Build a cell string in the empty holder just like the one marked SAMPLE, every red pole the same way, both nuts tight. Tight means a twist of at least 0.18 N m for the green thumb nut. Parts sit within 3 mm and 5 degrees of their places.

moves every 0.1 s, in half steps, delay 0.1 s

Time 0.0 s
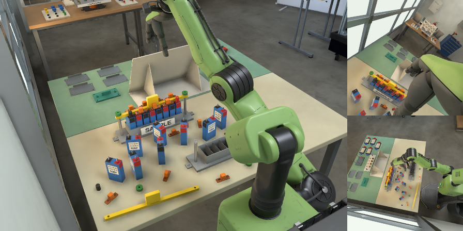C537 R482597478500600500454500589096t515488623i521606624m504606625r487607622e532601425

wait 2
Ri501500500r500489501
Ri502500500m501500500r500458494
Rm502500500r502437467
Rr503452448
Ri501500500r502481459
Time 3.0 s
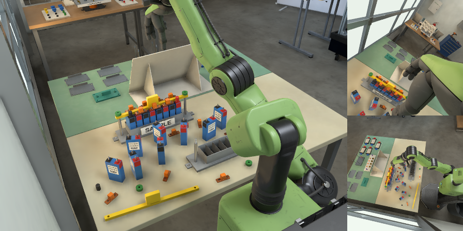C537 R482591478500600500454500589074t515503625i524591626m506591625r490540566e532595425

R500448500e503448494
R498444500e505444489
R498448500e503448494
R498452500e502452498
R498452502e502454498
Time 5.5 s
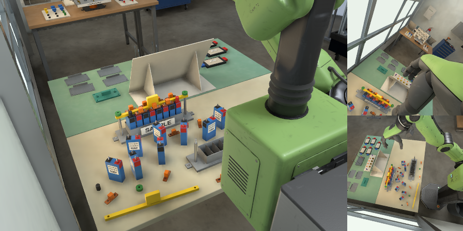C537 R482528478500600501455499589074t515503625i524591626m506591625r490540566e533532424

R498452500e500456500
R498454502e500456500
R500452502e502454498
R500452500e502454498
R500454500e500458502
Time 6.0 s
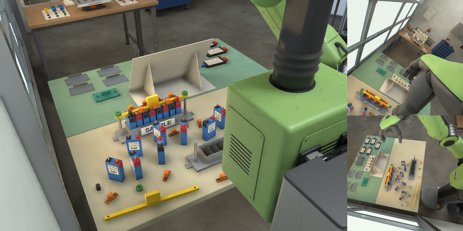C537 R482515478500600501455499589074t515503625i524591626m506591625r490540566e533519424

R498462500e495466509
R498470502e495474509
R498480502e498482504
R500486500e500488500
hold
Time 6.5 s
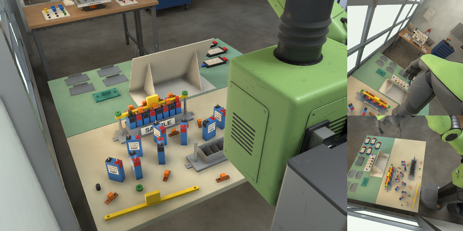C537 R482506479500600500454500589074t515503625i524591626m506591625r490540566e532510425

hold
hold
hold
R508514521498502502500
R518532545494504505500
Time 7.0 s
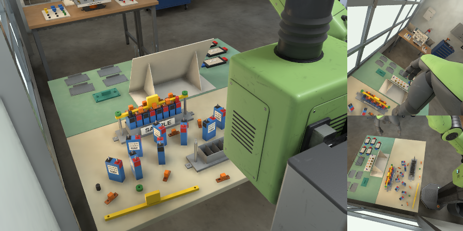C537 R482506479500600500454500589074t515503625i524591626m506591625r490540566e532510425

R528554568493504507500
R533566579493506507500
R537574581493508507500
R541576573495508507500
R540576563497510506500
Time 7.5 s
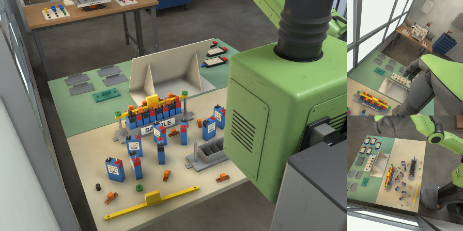C537 R490522497494600494460503591074t515503625i524591626m506591625r490540566e534526441

R541576558498510504500
R545580558500512504500
R549584556500512504500
R551588550500514504500
R554588541500514502500
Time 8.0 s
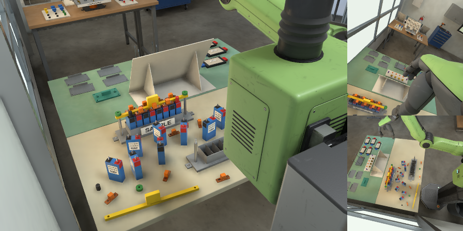C537 R502544513488599494469502595074t515503625i524591626m506591625r490540566e538550453

R555588533502514502500
R559588527502516500500
R560590519502516500500
R562590514502518500500
R565590508500518498500
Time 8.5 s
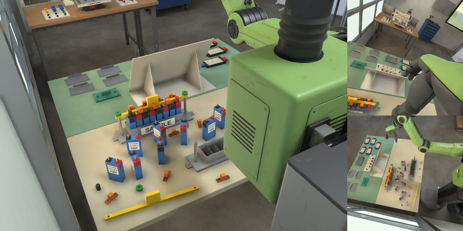C537 R517568521486599498484500599074t515503625i524591626m506591625r490540566e547575458

R566588500500518498500
R566588492502520498500
R567588488500520496500
R567584486500520496500
R569584482500520496500
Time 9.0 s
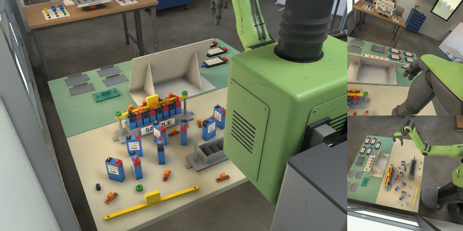C537 R534592520489599501502499600074t515503625i524591626m506591625r490540566e560599455

R568584476499520494500
R570582474499522494500
R568580472499522494500
R568580470499522494500
R568582470499522494500
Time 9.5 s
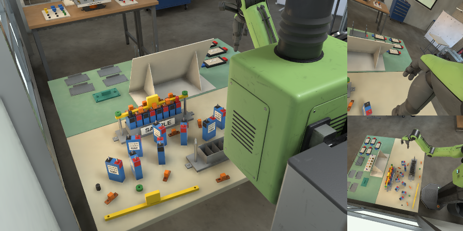C537 R553614513493600504522498598074t515503625i524591626m506591625r490540566e577618446

R567580468499522494500
R567580468499522494500
R569578466499522494500
R569578464499522494500
R569576464499520494500
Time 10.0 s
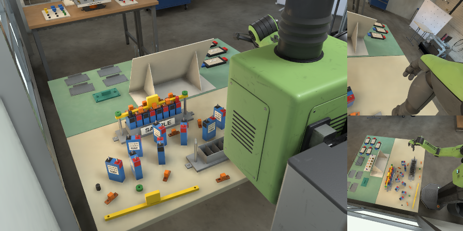C537 R571636505499600504541496591074t515503625i524591626m506591625r490540566e596630432

R569576464499520494500
R569576462502520496500
R569574460502520496500
R571572459500520496500
R571572459500520496500
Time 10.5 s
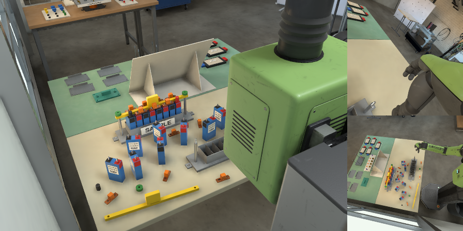C537 R590656495505600505557493582074t515503625i524591626m506591625r490540566e615632416

R571570459500520496500
R561558464500516496500
R546542472500512498500
R525522484
R508508495500502500500
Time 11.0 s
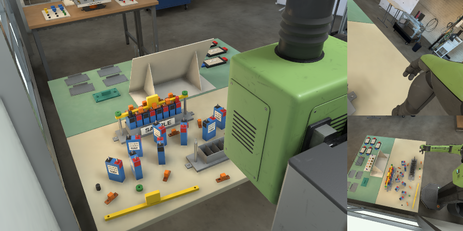C537 R606672485508600504569492572074t515503625i524591626m506591625r490540566e628629405

hold
hold
R500498500
B500500504
B500500512
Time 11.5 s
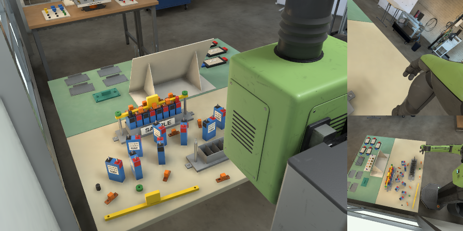C537 R607672485508600504569491572074t515503625i524591626m506591625r490540566e629629404

B500500522
B500500531
B499500540
R498500500 B499500547
B499500554
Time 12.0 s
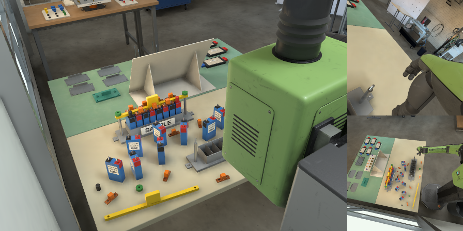C537 R591672491508600505561491579074t515503625i524591626m506591625r490540566e624629411

B500500560
R498500500 B500500566
B499500572
R498498500 B499500576
B499500579
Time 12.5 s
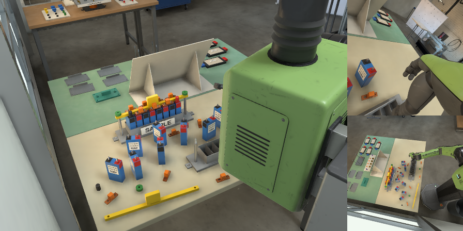C537 R555672497506600506540492591074t515503625i524591626m506591625r490540566e606629427

B499500581
R498500500 B499500583
B499500583
B499500583
B499500581
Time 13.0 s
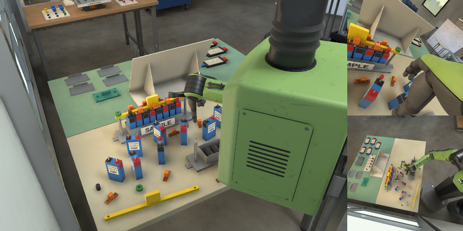C537 R509672491504600508510492599074t515503625i524591626m506591625r490540566e579629440

B500500579
B500500575
B499500571
B499500565
B499500559
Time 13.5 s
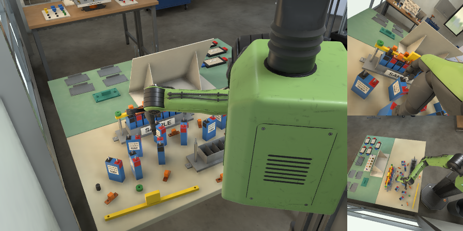C537 R469672474502600509482492598074t515503625i524591626m506591625r490540566e551629444

R502500500 B499500552
R502500500 B499500545
B500500537
B500500529
R500500500 B500500520
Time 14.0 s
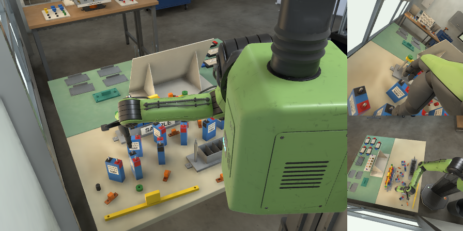C537 R449672458500600509466492594074t515503625i524591626m506591625r490540566e532629443

R502500502 B500500511
B496500505
B485500506
B471500511
B463499515
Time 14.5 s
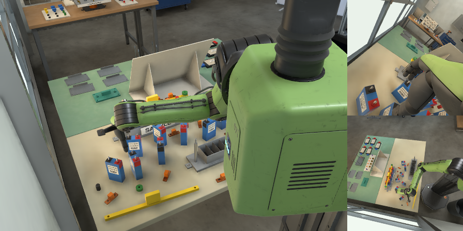C537 R448673454500600509462492592074t515503625i524591626m506591625r490540566e531629442

B465499515
B478500509
hold
hold
hold
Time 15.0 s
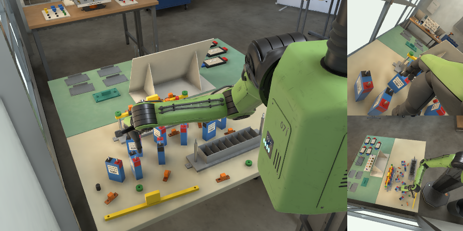C537 R457672451499600509459491591074t515503625i524591626m506591625r490540566e540629442

hold
hold
hold
hold
hold
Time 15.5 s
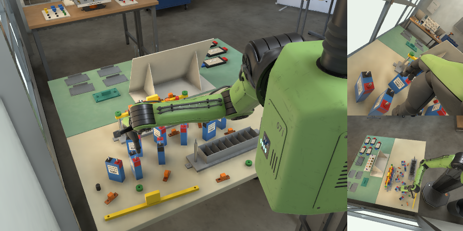C537 R457672451499600509459491591074t515503625i524591626m506591625r490540566e540629442

hold
hold
R500520500496500500500
R494544499494498501500
R492562499492498499500
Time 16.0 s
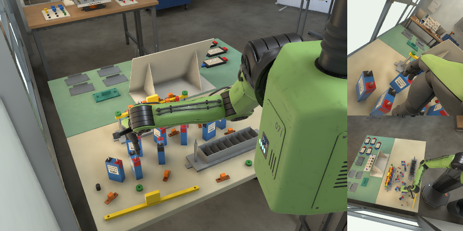C537 R456675451499600508459493591074t515503625i524591626m506591625r490540566e540629442

R494566501490498499500
R498558500492498501500
R500544500494498501500
R502532500
R500520500498500500500
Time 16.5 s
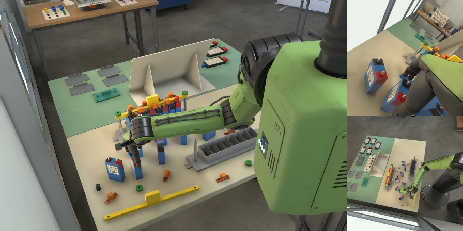C537 R455690451500600501457500590074t515503625i524591626m506591625r490540566e540634436

R500510500
hold
hold
R500500500t500503500i500497500m500496500
Rm500495500
Rt500503500i500496500m500495500
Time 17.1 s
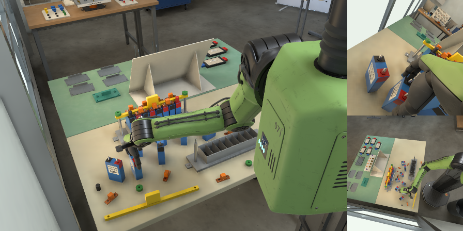C537 R455692451500600500457500590071t515504625i524590626m506589625r490540566e540634435

Rt500503500i500496500m500495500
Rt500503500i500496500m500495500
Rt500503500i500496500m500495500
Rt500503500i500496500m500495500
Rt500503500i500496500m500495500
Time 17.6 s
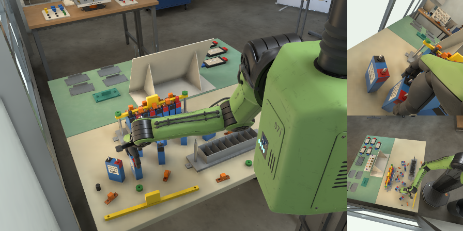C537 R455692451500600500457500590059t515508625i524584626m506582625r490540566e540634435

Rt500503500i500495500m501500500
Rt500504500i500495500m500502500
Rt500499500i500495500
Rt500505499i500497499m500496499
R500498498t501518498i499492499m500489498r500500497
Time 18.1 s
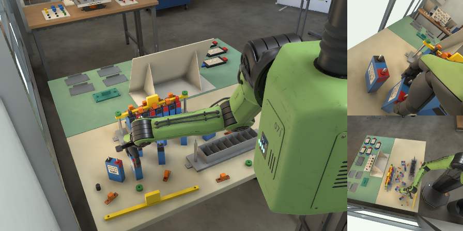C537 R455692451500600500457500590055t515510625i524578626m506581625r490540566e540634435

R500488498t502530494i499487497m500485496
R500474496502500500500t502532493i499485497m500486496r500500497
R501452494506500499500t502533493i499482497m499483496r500500497
R501430492508502499500i498482497
R499410490510502499500r500500497
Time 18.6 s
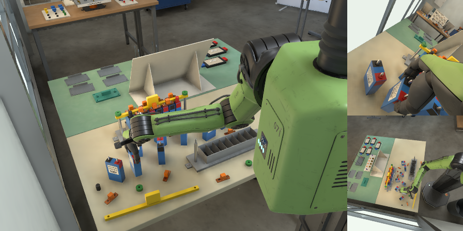C537 R455685451500600503457498590050t515513624i524577625m506578625r490540561e540633437

R497398488512502499500r500501497
R499394488512504499500
R505398488512504497500r500501498
R537426487512504497500
R573456487512506499500r500501498
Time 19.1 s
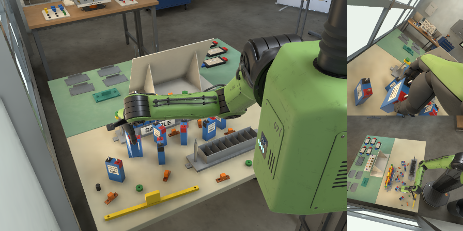C537 R456659448501599513460489591050t515512625i523577625m506577625r490541558e536628443

R600480491510506501500
R606494496510506501500
R607500504512504499500
R603502509512504497500
R602502517514504495500
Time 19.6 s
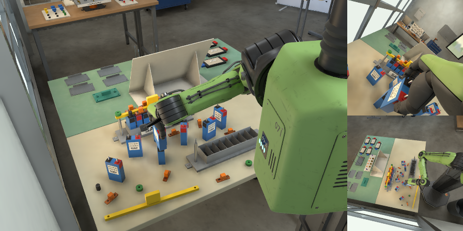C537 R483655448501597524464478591050t515512625i523577625m506577625r490542556e551614455

R599500523515504493500
R582500523513502493500
R564502520511502493500
R535502513
hold
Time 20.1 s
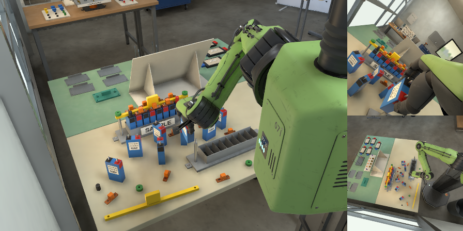C537 R504655454506593535464469588050t515512625i523577625m506577625r490542556e554589467

R502498500500502498500
hold
hold
hold
B499500506
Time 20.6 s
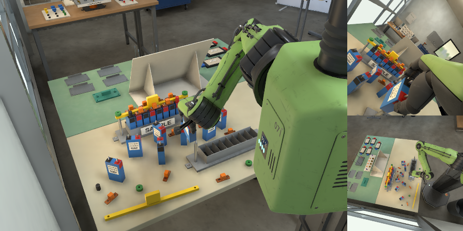C537 R505655455507593536465469588050t515512625i523577625m506577625r490542556e554588467

B499500518
R500498498 B498500532
R498498496 B497500543
R496498496 B496500553
B495500563
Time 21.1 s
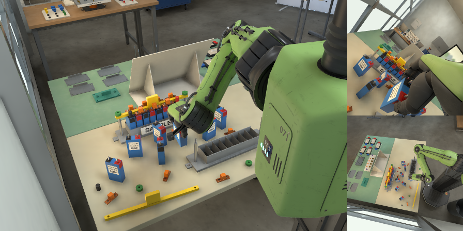C537 R495656448503593536456469584050t515512625i523577625m506577625r490542556e545589466

B495500570
B495500574
R500496498 B494500577
B494500578
B494500577
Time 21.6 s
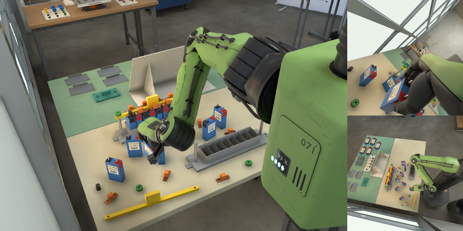C537 R472655426494593536435469570050t515512625i523577625m506577625r490542556e518589457

B494500572
B495500566
B496500558
B496500548
B497500536
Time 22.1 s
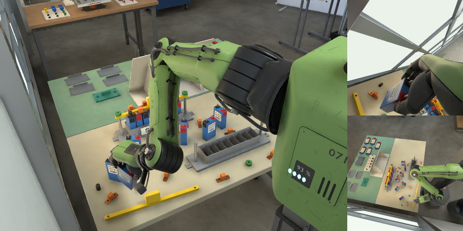C537 R458655401485593533420469552050t515512625i523577625m506577625r490542556e493589441

R502498502 B498500524
hold
R502498502 B495500497
B488500483
R504498504500500500500 B477501470
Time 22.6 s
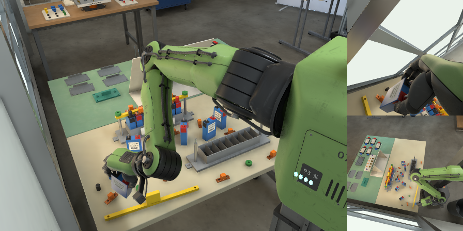C537 R457656397484593533418469548050t515512625i523577625m506577625r490542556e487589436

B467501459
B459502450
R508496503t501533492i499484497m500484495r500501500 B452502441
B447503433
R504496500 B443504428
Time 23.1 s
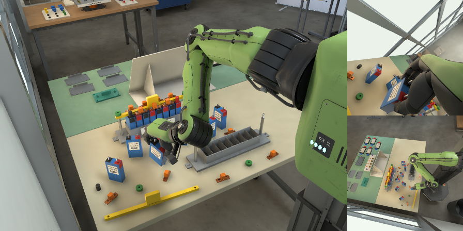C537 R485656431490593535428469562050t515512624i524577625m506577625r490543556e518589461

B442504425
B442504426
B444504428
B448503433
B454503442
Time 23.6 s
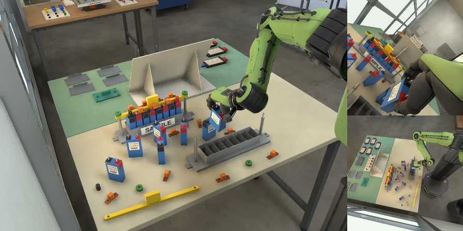C537 R537656471500593536448469580050t515512624i524577625m506577625r490543556e576588490

B461502450
R496498496 B470501462
R494498497 B480501475
B491501487
R492498497
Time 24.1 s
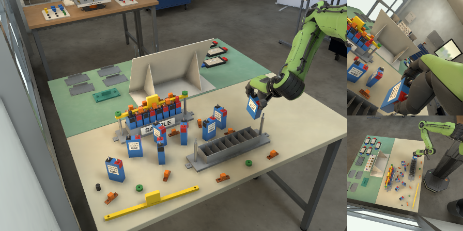C537 R568655485505593536460469586050t515512624i524577625m506577625r490543556e615588499

hold
hold
hold
hold
hold
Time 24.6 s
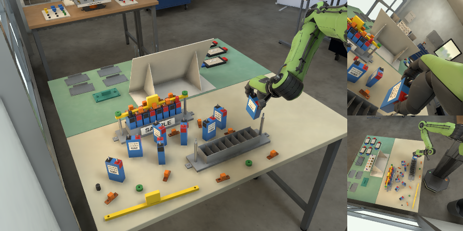C537 R567656485505593536460469586050t515512624i524577625m506577625r490543556e616589499

hold
hold
hold
R506516503496498502500 B500500500
R513534509490496505500t503533493m500483494
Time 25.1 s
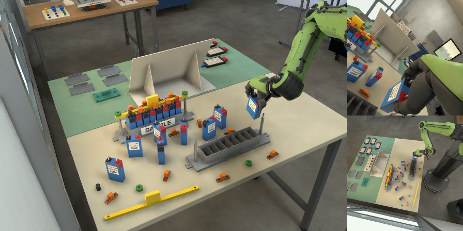C537 R567656485505593536461469587050t515512624i524577625m506577625r490543556e616588499

R513546513486496505500
R511554515484496505500
R510566517480498502500
R506570520478498498500
R503554514482498500500
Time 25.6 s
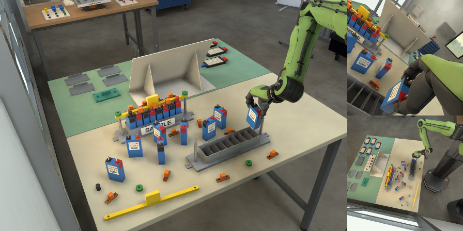C537 R570671489501598522459481589050t515512624i524577625m507577625r490543556e612580501

R503534508488498499500
R502516502
hold
hold
hold
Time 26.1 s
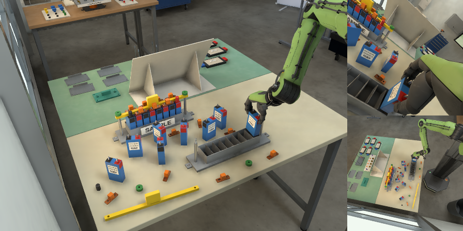C537 R570678491501599514457488590050t515512624i524577625m507577625r490543556e615582501

R500498498
hold
R498500496498500500500
R498502496
R500502498498500500500
